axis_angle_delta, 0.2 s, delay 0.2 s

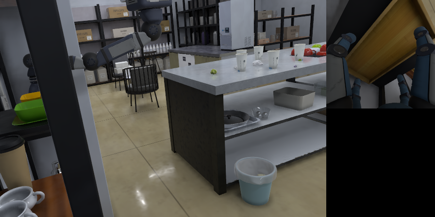R 201 553 922, 0 0 -100, -97 24 0, 143, tips 0 -80 147, 95 0 142, 0 79 147, -95 0 142. Base. Camera -1134 736 1260, 79 -53 -31, -58 -81 -11

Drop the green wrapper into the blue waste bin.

position: -0.1 -0.1 1.5; rotation: -0.92 0.39 0.04 0.2; gripper: 15.0; thumb: 0.0 -0.6 0.0; index: 1.7 0.0 -1.2; middle: 0.0 0.6 0.0; ring: -1.9 0.0 -1.2
base: 0.0 0.0 0.0
